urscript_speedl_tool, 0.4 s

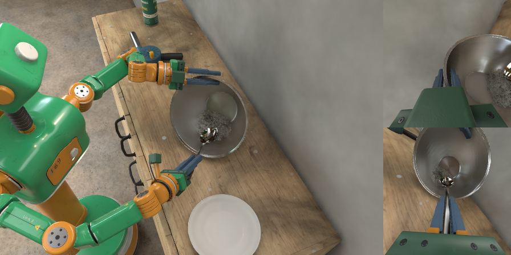R 11 794 485, 50 38 78, 83 -48 -30, 11. L 72 656 680, 98 17 6, -11 82 -56, 16. Camera 878, 0 80 60, 100 0 0

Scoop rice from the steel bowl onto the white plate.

speedl(in_tool([-0.003, 0.002, 0.004, -0.01, -0.01, -0.03]), a=5) # right
rq_move(227) # right
speedl(in_tool([0.001, 0.000, 0.000, 0.01, 0.00, 0.01]), a=5) # left
rq_move(254) # left
